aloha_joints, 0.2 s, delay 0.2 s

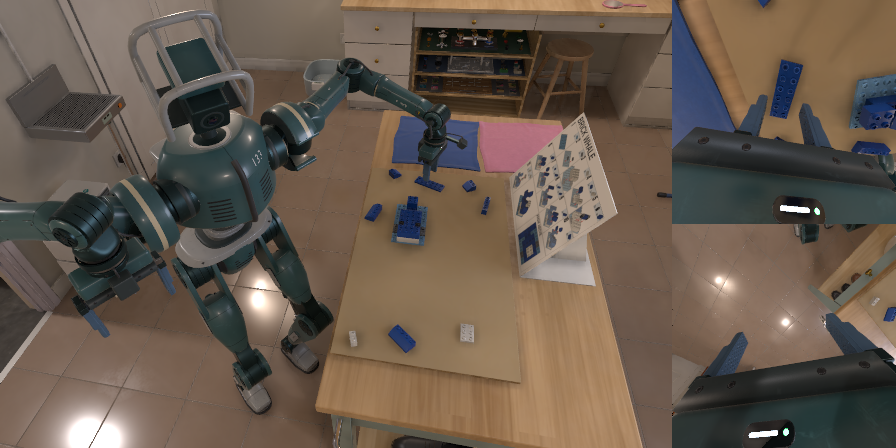R joints -5 126 34 102 -47 104 -150, 339 -340 378, 0 0 -100, 0 100 0, 110. L joints 77 112 -89 101 -87 78 2, 239 601 60, -1 0 -100, 22 -97 0, 46. Torso joints 392. Base. Camera 913 -365 1008, -54 45 -71, 68 74 -5
[1.345, 1.949, -1.556, 1.756, -1.525, 1.370, 0.029, 0.41, -0.089, 2.206, 0.594, 1.773, -0.829, 1.822, -2.614, 1.00, 0.392, 0.000, 0.000, 0.000]

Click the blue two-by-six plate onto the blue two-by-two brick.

[1.364, 1.930, -1.629, 1.743, -1.542, 1.316, 0.025, 0.41, -0.088, 2.207, 0.594, 1.773, -0.828, 1.822, -2.614, 1.00, 0.392, 0.000, 0.000, 0.000]
